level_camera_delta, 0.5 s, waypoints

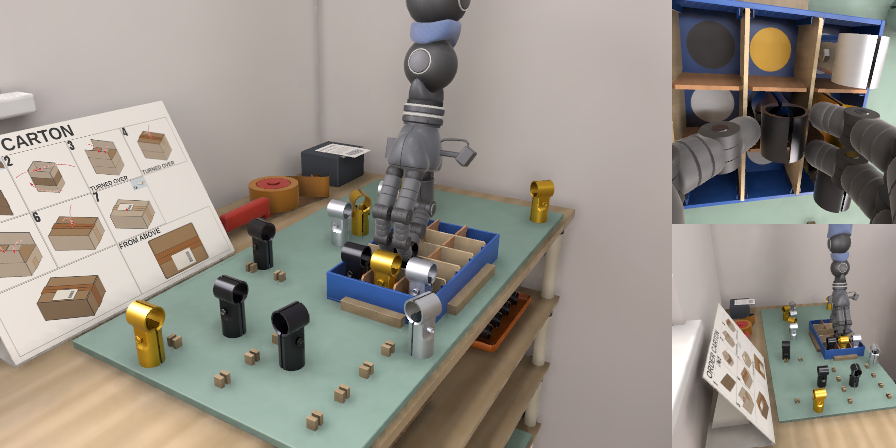R 100 376 850, -13 97 -21, -51 -25 -82, 33, tips 0 -29 176, 15 27 178, -15 27 178. Base. Camera 470, 0 38 93, 100 1 0

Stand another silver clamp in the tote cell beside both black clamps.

R500484496500496500503t500498500i500502500m500503500
